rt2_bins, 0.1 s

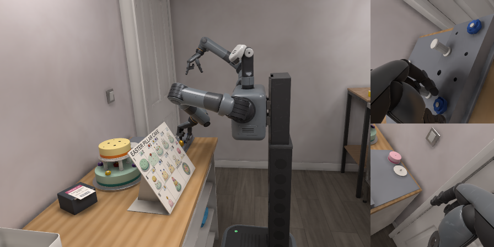R 461 -529 435, -1 0 -100, 90 43 -1, 71, tips 17 -13 122, 29 104 124, 6 43 75, -13 40 66. L 461 -119 60, 20 23 -95, -90 42 -8, 19, tips 17 -22 123, 26 -71 125, 6 -44 75, -13 -41 67. Base. Camera -22 1496 671, 26 -92 -29, -96 -25 -8

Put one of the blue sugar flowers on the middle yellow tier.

0 128 128 128 128 128 128 69 128 128 128 128 128 128 128 128 128 128 128 128 128 128 126 128 128 128 244 128 129 128 128 128 128 128 128 128 128 128 128 128 128 128
